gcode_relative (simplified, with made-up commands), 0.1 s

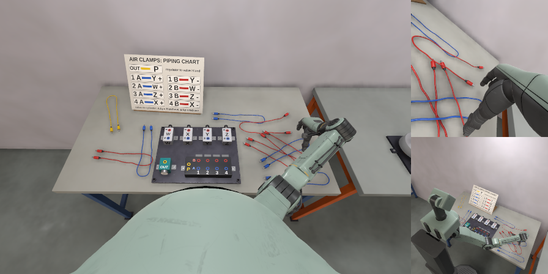R 609 -472 68, 0 -4 -100, 100 -7 1, 74, tips 19 -10 148, 20 114 150, 8 52 89, -13 48 80. Base. Head 0 56. Camera 103 0 821, 56 0 -83, 0 -100 0

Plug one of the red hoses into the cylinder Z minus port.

G91 G1 X9.6 Y2.1 Z3.9 A-2.4 B0.1 C1.1 S60.7
M100 (thumb) 0.0 3.2 0.4
M100 (index) -1.0 -3.4 0.4
